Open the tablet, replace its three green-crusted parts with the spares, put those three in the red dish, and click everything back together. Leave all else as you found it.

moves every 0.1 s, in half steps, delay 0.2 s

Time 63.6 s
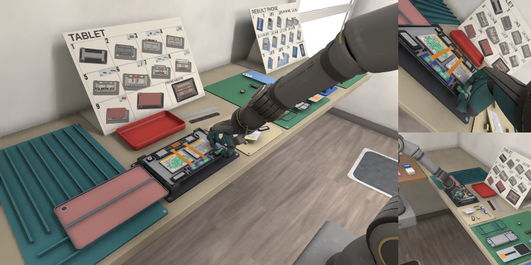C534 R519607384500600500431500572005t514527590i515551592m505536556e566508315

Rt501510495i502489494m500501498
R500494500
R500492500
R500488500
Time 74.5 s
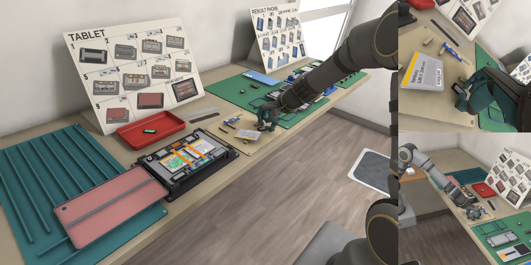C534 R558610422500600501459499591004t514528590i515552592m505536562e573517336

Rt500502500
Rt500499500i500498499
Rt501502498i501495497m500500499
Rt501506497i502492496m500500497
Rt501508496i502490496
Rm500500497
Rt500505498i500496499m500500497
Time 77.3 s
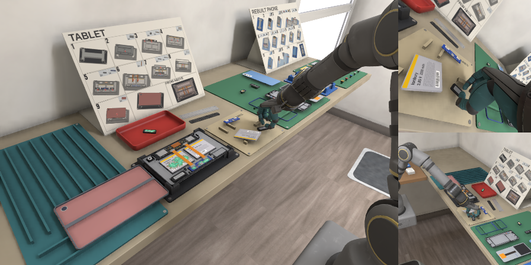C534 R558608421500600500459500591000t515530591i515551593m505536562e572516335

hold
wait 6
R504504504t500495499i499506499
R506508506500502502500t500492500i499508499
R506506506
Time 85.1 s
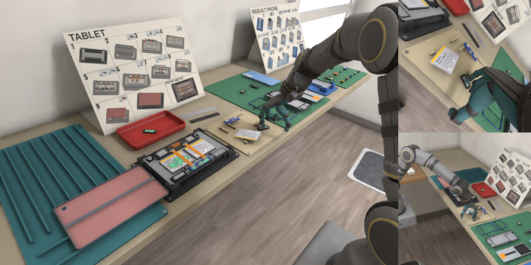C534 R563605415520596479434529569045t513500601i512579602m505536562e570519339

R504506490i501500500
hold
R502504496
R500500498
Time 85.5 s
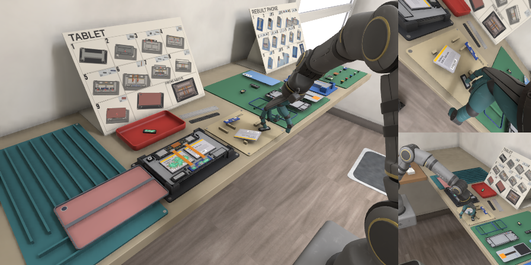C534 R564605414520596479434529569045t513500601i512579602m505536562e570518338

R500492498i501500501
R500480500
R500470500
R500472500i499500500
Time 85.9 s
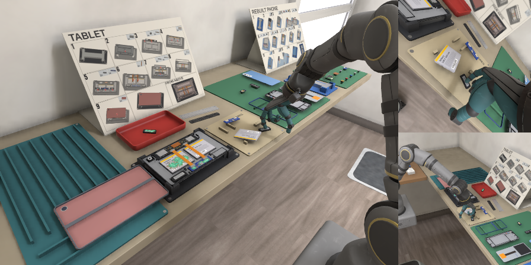C534 R564604413520596478434530569045t513500601i513579602m505536562e570518337

hold
hold
hold
hold
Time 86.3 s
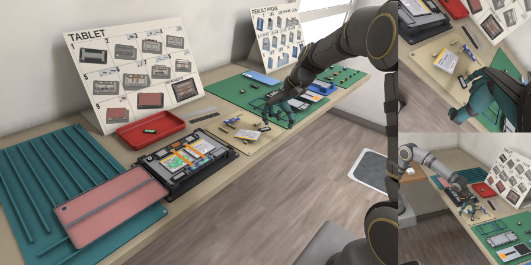C534 R564601413521595478434530569045t513500601i513579602m505536562e570517336

R489494514508512506500t500502498i500498496
R479494525517524515500t500507492i500492490
R470508535525536519500t501512490i501489490
R470528535529544521500t501511492i501489493
R477540527531544520500t501510496i501490498
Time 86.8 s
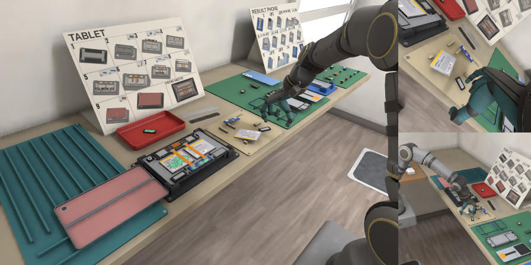C534 R562600415516597481437525573040t513503598i513575598m505536562e570516335

R487542513529540517500t501510499i501490500
R498530504521528511500t500504500i500495500
Rt500503500i500495500
Ri500499499
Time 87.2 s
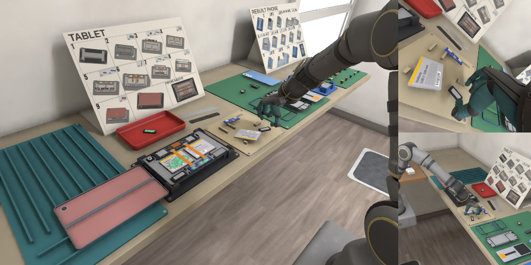C534 R558606420501600497457503590018t514518591i514560592m505536562e572515334

Rt500498499i501496498m500500499
Rt500499500i500499500m500501500
Rt500502500
Rt500504499i500498499m500500499
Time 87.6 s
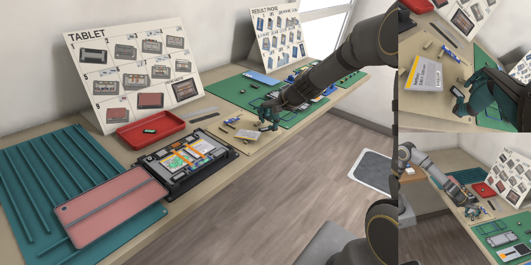C534 R558608420500600500461500592015t514518590i515556591m505536562e573515334

Rt501504500i500500501m500500501
Rt500503499i500497499m500499500
Rt501501501i500501501m500500501
hold
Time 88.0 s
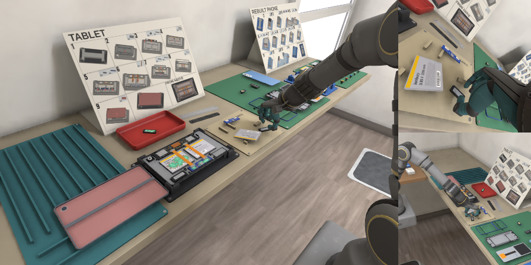C534 R558608420500600500461500592011t514523590i515555591m505536562e573515334

hold
R498512500
R498520500500502498500
R498524500e492508510
R498518500e494506508
hold
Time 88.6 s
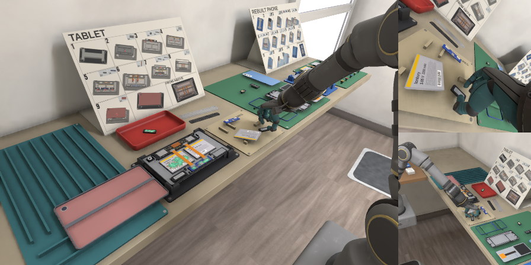C534 R558609420500600500461500592012t515522591i515556592m505537563e573516334

hold
R500508500498500500500
hold
hold
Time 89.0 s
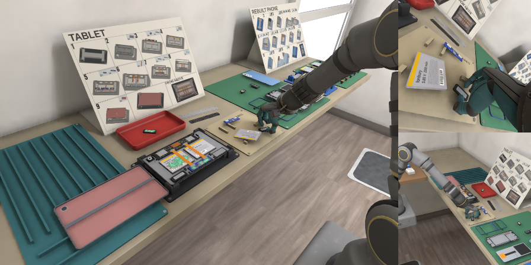C534 R558611420500600501462499592011t515522591i515556591m505537563e572516335

Rt500503499i500498500
Rt500505499i501496500
hold
Ri501496500
Ri500495500
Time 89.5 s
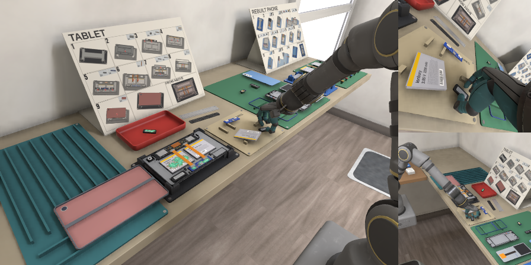C534 R558611420500600501462499592008t515525590i515555591m505537563e572516335

Rt500501500
R500508498t499501500i500495500
Rt500502501i500499501
Ri500501501
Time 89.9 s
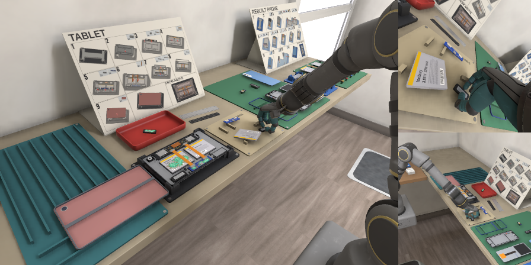C534 R558611420500600501462499592003t515528590i515550591m505537563e572516335

Rt500503500
Rt500501499i500497499m500500499
Rm500500498
Rm500500497
Rt500501499i500496499m500500497
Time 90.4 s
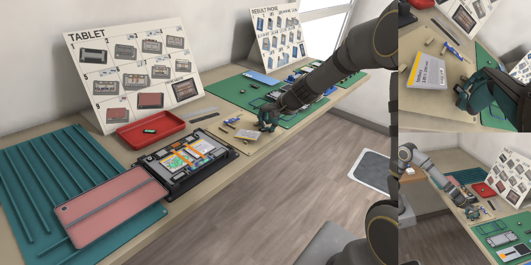C534 R558611420500600500462500592000t515530590i515550591m505537562e572516335

hold
Rt500502500
Ri500498500m500500499
hold
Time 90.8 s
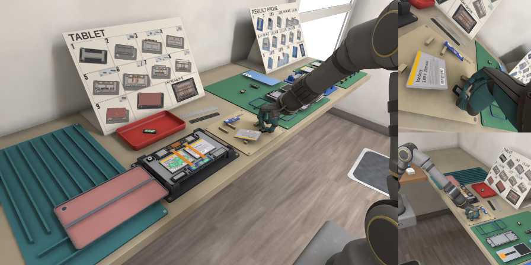C534 R558611420500600500462500592000t515530589i516547590m506537559e572516335

Rt500501500i500498500
Rt500501500i500498500
hold
R500500500t500502500i500498500
R500498500m500500499
Rm500500498
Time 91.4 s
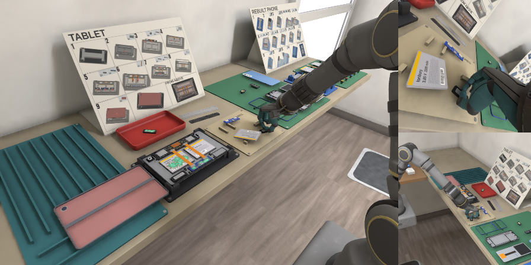C534 R558611420500600500462500592000t515532589i516545590m506537558e572516335

R500496500
R500494500i500502500
R500490502t500498502i499504501m500500502
R498488502
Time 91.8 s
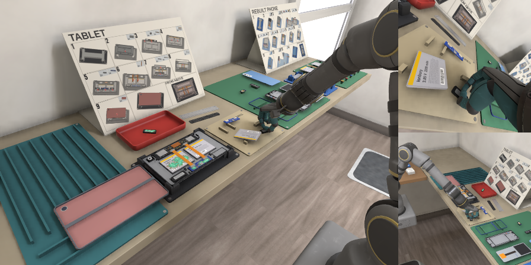C534 R558611420500600500462500592000t515533589i516544590m506537556e572516335

R498486502
R500484500m500500502
R500482500
R500486500m500500502
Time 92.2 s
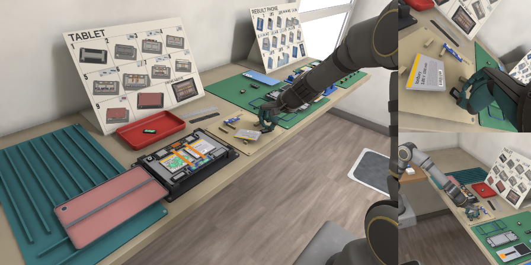C534 R558609420500600500462500592000t515532591i515548591m506537558e571516334

hold
Rm500500502
hold
Rm499500502
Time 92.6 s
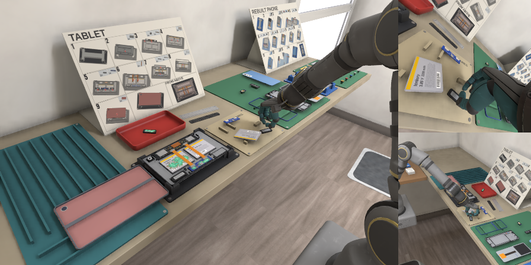C534 R558607420500600500461500592000t515531591i515548591m506536560e571515333

hold
R502502496t500494500i499506500
R505504488t500491501i499508500
R507506484500498500500t500492500
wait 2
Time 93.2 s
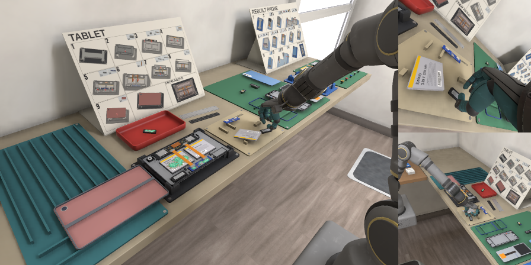C534 R558608419500600500462500592007t515525591i515554592m505536562e571515333

Ri500501500
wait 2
R498510502500498500500
R498518502500496502500
R498522502
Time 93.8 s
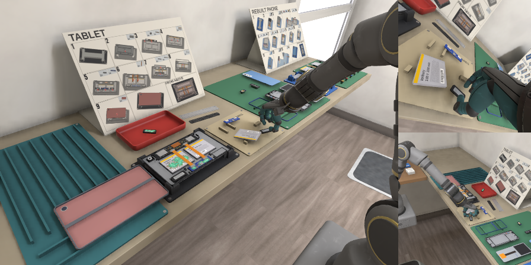C534 R559608418500600500461500592011t515523591i515556592m505536562e572515332

R500516502
R500510500500498500500
hold
hold
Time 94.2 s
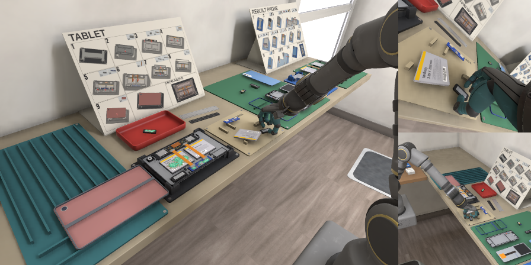C534 R558611418500600500459500591011t515523591i515556592m505536562e573515334

hold
Rt500503500i500497500
Rt500505500i500495500
hold
Ri501495500
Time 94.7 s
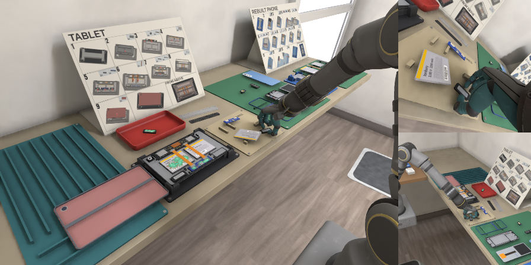C534 R558611418500600500459500591010t515524591i515555592m505536562e574516334

Ri501495500
Rt500498499i500498499
Rt500501498i500497498m500500499
Rm501500498
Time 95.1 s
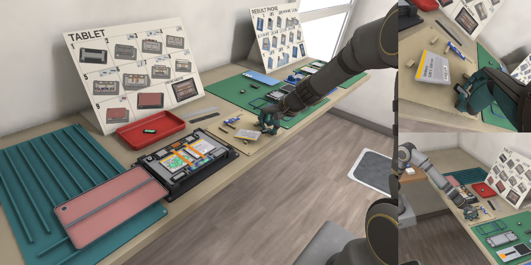C534 R558611418500600500459500591005t514526591i515551592m505536562e574516334

Rt501504499i501496499m501500497
Rt501505498
Rt501506498i501495498m500500497
Rt501507497i501494497
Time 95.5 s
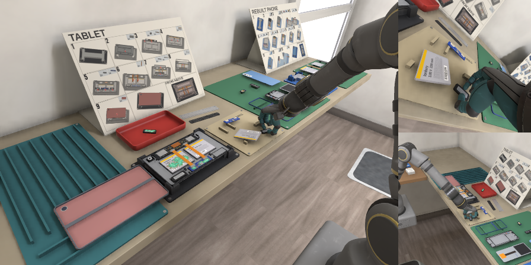C534 R558611418500600500459500591005t515526590i515550592m506536560e574516334

Rm500500497
Rt501508497i501493497
hold
Rt501509496i501492496m500501498
Rt501510496i501491496
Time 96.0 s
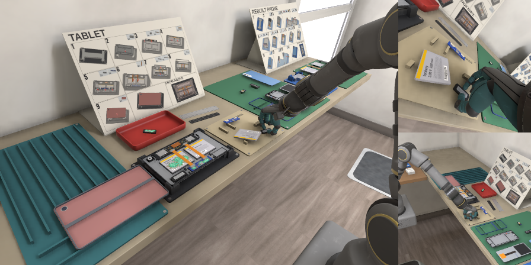C534 R558611418500600500459500591005t515526590i515550592m506536556e574516334

R498500502
R498498502i502491495m500501498
hold
R500496500
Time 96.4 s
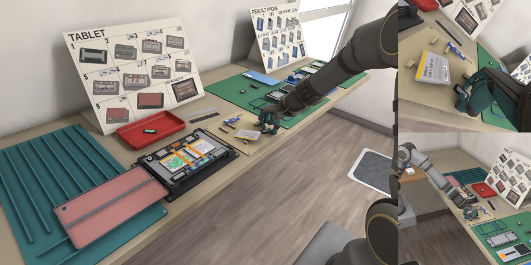C534 R558611418500600500459500591005t515526591i515550592m506538554e574516334

R500494500
R500490500
R500488500
R500486502
